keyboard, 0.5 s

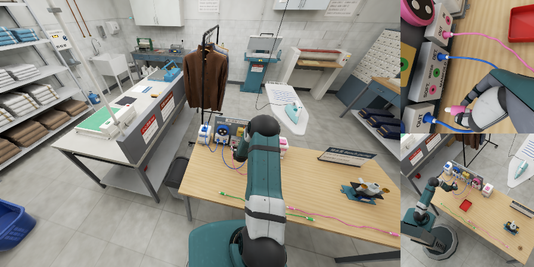R 246 791 648, -35 39 85, 64 76 -9, 6, tips 14 30 124, 16 57 125, 7 45 63. Base. Camera 1726, 0 69 72, 100 0 0

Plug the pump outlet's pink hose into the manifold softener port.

> d24 f47 w60 k2 e5 j4 x6 thumb 0 4 -2 index 0 -3 -3
